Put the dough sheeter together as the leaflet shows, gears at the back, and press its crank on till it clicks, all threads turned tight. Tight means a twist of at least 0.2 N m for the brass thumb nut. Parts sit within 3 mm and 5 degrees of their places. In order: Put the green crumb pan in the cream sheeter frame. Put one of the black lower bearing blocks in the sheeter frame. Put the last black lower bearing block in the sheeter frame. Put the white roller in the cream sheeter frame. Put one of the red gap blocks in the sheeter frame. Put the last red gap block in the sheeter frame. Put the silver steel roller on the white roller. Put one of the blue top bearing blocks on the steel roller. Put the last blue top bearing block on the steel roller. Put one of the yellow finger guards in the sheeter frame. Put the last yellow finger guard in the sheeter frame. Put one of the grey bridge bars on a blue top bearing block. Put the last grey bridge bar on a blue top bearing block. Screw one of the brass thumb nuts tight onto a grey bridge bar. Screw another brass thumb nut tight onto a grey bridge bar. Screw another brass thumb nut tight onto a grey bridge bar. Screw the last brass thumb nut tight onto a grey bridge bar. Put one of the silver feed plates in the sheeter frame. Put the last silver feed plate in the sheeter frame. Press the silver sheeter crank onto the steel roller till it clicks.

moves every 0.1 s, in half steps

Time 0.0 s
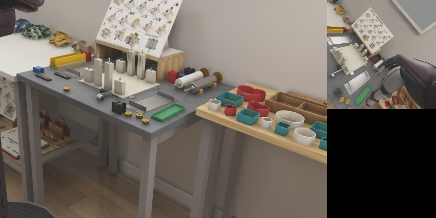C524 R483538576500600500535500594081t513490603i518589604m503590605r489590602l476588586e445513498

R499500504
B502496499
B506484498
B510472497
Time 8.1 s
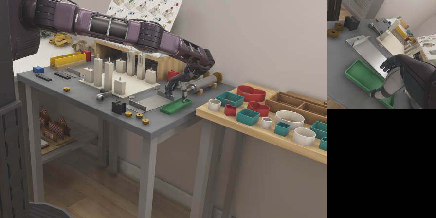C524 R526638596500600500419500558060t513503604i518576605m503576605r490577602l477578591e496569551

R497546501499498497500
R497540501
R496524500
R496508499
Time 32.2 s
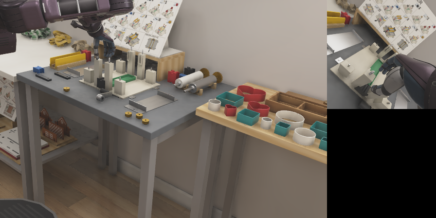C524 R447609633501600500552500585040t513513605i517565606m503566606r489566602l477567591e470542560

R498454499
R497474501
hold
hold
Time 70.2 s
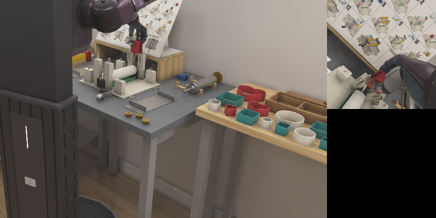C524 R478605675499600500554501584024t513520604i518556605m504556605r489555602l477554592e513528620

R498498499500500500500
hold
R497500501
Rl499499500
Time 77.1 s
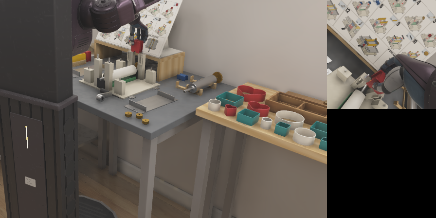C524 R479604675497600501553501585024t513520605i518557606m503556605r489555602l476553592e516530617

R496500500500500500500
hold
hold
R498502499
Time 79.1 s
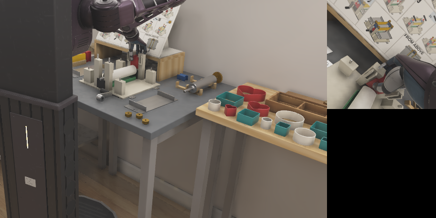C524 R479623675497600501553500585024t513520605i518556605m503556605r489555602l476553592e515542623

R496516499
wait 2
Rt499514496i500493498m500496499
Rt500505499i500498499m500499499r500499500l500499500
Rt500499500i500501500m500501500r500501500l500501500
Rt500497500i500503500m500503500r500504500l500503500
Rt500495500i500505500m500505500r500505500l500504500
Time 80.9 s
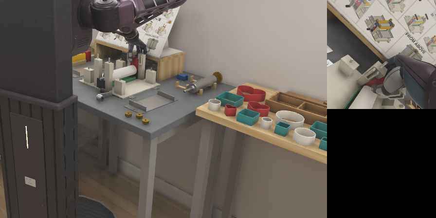C524 R479623675497600502553500585037t513515605i518565605m503565605r489565602l476567592e515543623

R498452499t500504500i500498500m500499500e501464487
R498442499t500499500m500499500e503456482
R496432499e499452480
R496426499e501450475
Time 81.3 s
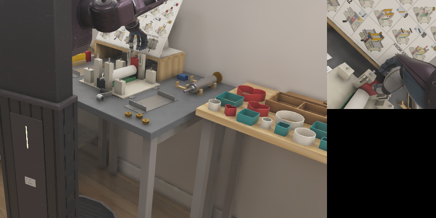C524 R479610675497600502553500585034t513517604i518563605m503563605r489564602l476566592e516534620

R496438499e500460478
R498456499
R498478499
hold
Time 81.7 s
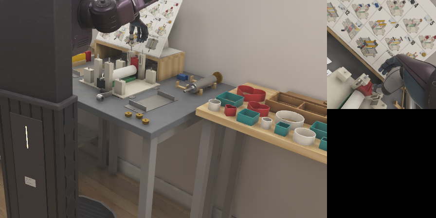C524 R479602675497600502553500585035t513516604i518563605m503563605r489564602l476566592e516528617

hold
hold
B502502505
B507507518
R497500503 B515513535
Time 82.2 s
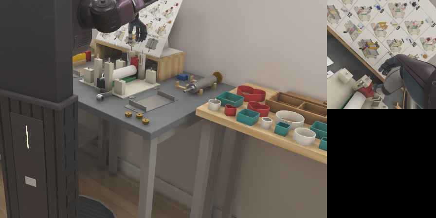C524 R476602677497600502551500586035t513516604i518563605m503563605r489564602l476566592e514528621

B521519550
B524523558
B525524561
B523522557
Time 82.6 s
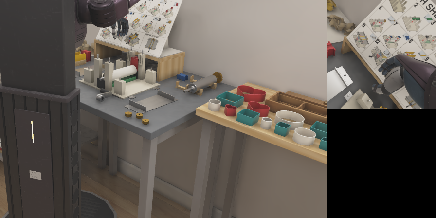C524 R451602699497600501536500593035t513516604i518563605m503563605r489564602l476566592e498528649

B519518546
B512511530
B505504512
hold
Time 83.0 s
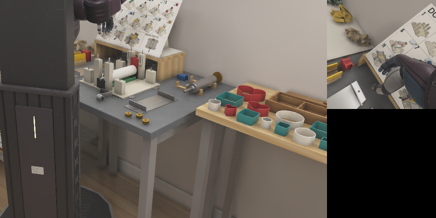C524 R435602710497600500527500596035t513516604i518563605m503563605r489564602l476566592e487528664

hold
hold
hold
hold
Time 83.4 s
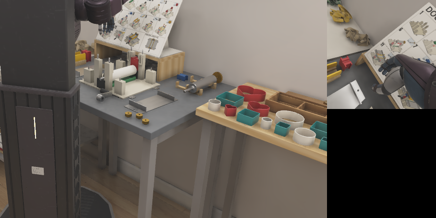C524 R436602709497600501527500596035t513516604i518563605m503563605r489564602l476566592e488528663

hold
hold
R482500512497506501500
R461502530496516500500
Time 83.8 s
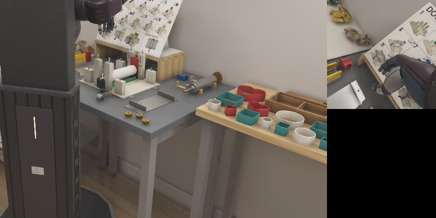C524 R435602710496600500529501596035t513516604i518563605m503563605r489564602l476566592e486528664

R436502548491526501500
R419504561489532502500e397508550
R412506567488534504500e375504546
R414512563489534502500e376518538
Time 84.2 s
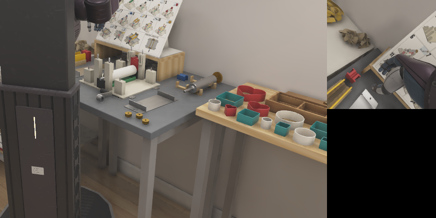C524 R420604722494600493549509587035t513516604i518563605m503563605r489564602l476566592e466530674

R431536551493528502500e402542531
R453562533495518502500e432560525
R479578515497510501500e465564519
R495580502e489560513
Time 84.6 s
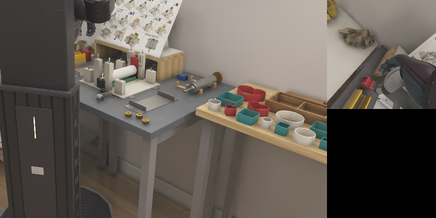C524 R409615730492599488561515578035t513516604i518563605m503563605r489564602l476566592e450541680

R501570498
R501552498
R499528497
hold
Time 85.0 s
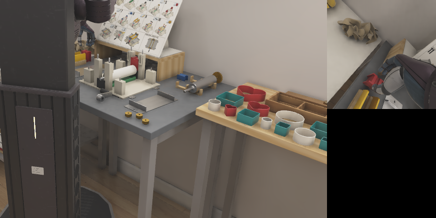C524 R409626729492599489561514578035t513516604i518563605m503563605r489563602l476566592e449549681

hold
hold
R502522501
R501542503r500502500
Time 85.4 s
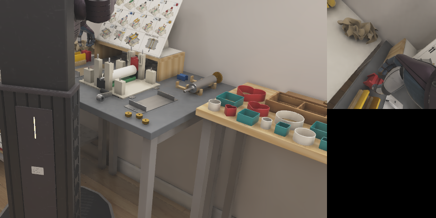C524 R409627729492599489561514578035t513516604i518563605m503563605r489563602l476566592e448550681

R501550503
R500544500
R500526500502498501500r501502499
hold
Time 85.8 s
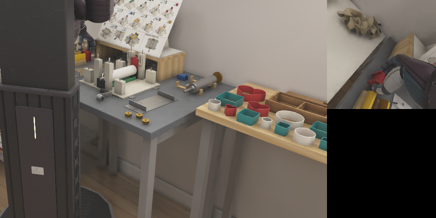C524 R409636730492599489561514578035t513516604i518563605m503563605r489563602l476566592e447556682

hold
Rr500502500
hold
Rt500505500i500495500m500495500r500496501l500496500
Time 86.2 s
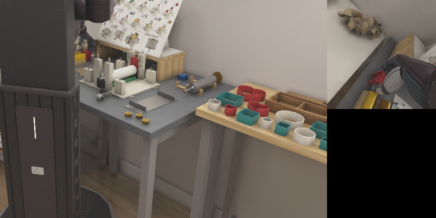C524 R409636730492599490561513578035t513516604i518563605m503563605r490563602l476566592e447556682

hold
Ri500495500m500495500r500496500l500496500
Rt500501500i500495500m500495500r500495500l500495500
Ri500499500m500499500r499494500l500493500
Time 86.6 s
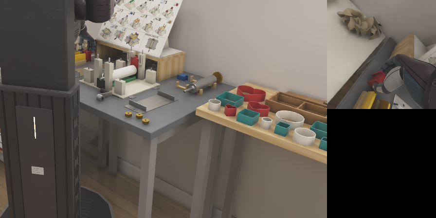C524 R409636730492599490561513578027t513519605i518559606m503558605r490559602l476561592e447556682

Rt500508498i499496499m500499499
Rt501516496i499494498m500499499
Rt501520494i499491497m500496498r501497499
R497488497t501518495m500496499r501496499
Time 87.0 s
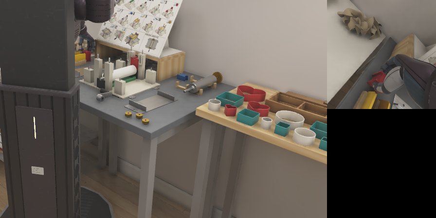C524 R409636730492599489561513578025t514521604i517558605m503558605r489556603l476555592e447556682

R494470498i500490498m500495499l501499500
R494444498t500516496
R497416497
R499400497t499517495i500490497
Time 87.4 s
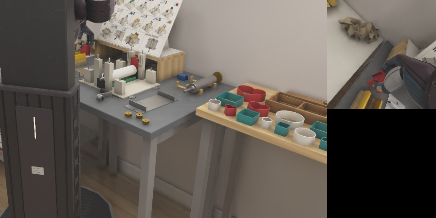C524 R408626730492599490560513579024t514521604i517558606m503557605r489556603l477554592e449549681

R503392499e513430488
R503392499e503418482
R501396498e499424480
R498410499e495434479
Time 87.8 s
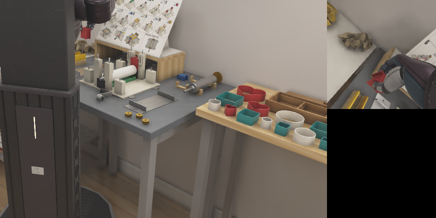C524 R409604730491599490561513579024t514521604i517558605m503557605r489556603l477554592e451534678

R500432500e494452483
R500460500e496472488
R499482497
hold
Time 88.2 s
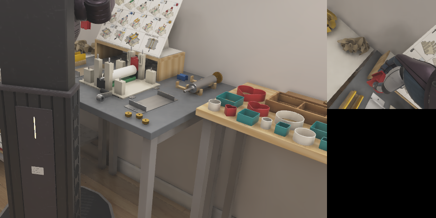C524 R409594730492599490561513578024t514521604i517558605m503557605r489556603l477554592e450527675

hold
hold
B498501497
Rt498517496r500496498 B494503487
B488507473
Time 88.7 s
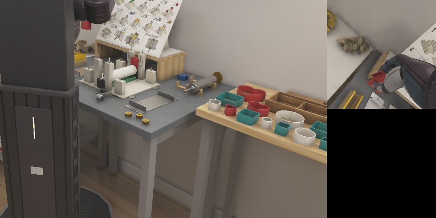C524 R411594729491599489562514577024t513521604i517558605m503557605r489556603l477554592e451527674

R498496495500500500500 B482511460
B477515448
B473517439
B470519432
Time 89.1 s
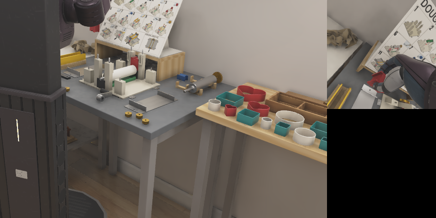C524 R425594718490599491573514567024t512520605i517557605m503557605r489556602l477554592e456527657

B468520429
B468521428
B469520430
B471519434
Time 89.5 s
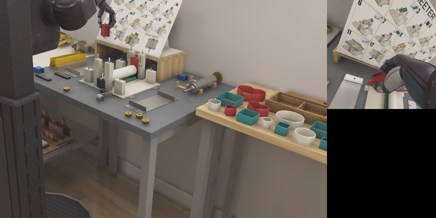C524 R441594697488599493586514550024t512520605i517557605m503557605r489556602l477554592e458527632

B475517442
B479513452
B485509465
B490506478
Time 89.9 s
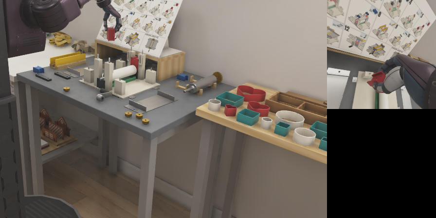C524 R449594682487599495592514536024t512520605i517557605m503557605r489556602l477554592e457527615

hold
hold
hold
hold
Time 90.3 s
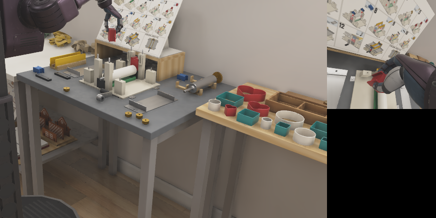C524 R451594681487599495593514535024t512520605i517557605m503557605r489556602l477554592e457527613

hold
R495496496
R490494481500496500500
R485492462500492500500
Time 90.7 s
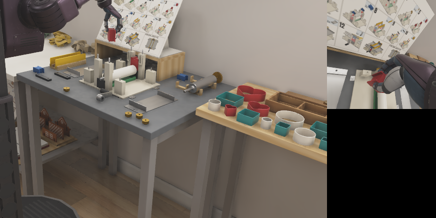C524 R450594680487599495592514536024t512520605i517557605m503557605r489556602l477554592e457526612

R479486436500486500500
R474482417500482500500
R472480406500480500500e526450439
R471480403498476499500e510438435
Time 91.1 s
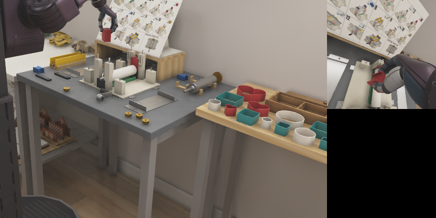C524 R445591664488599495587513547024t512520605i517557605m503557605r489556602l477554592e463518602

R472478401498474499500e510442431
R478474401498472499500t499518494i500492498r501497499e521456424
R492472409498470499500e532472418
R504476418497466501500e542490413
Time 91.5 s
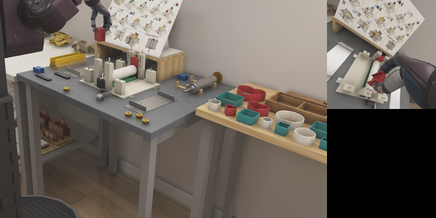C524 R442586644490599492576512564024t512521604i517558605m503557605r489556602l477554592e467508586

R516500436497466501500e554520427
R524530455498470499500
R520564476498478499500
R510582491
